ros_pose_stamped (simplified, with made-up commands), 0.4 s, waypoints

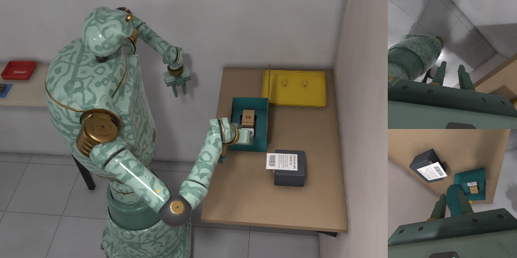R 484 -69 222, 38 45 -81, -91 32 -26, 30. L 211 356 71, 1 -3 -100, 93 36 0, 30. Base. Camera 460 -1074 1424, -10 66 -74, 99 3 -10
right_pose: {position: {x: 0.4841, y: -0.0685, z: 0.2218}, orientation: {x: -0.581, y: 0.753, z: 0.062, w: 0.303}}
right_gripper: {position: 0.0297}
left_pose: {position: {x: 0.2113, y: 0.3564, z: 0.0714}, orientation: {x: 0.568, y: 0.823, z: -0.008, w: 0.014}}
left_gripper: {position: 0.0296}
base: {forward: 0.0000, left: 0.0000, turn_left: 0.000}

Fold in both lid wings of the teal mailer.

right_pose: {position: {x: 0.5646, y: -0.0215, z: 0.2105}, orientation: {x: -0.642, y: 0.714, z: 0.187, w: 0.207}}
right_gripper: {position: 0.0299}
left_pose: {position: {x: 0.3427, y: 0.3467, z: 0.1396}, orientation: {x: 0.628, y: 0.776, z: -0.048, w: 0.045}}
base: {forward: 0.0000, left: -0.0002, turn_left: 0.000}
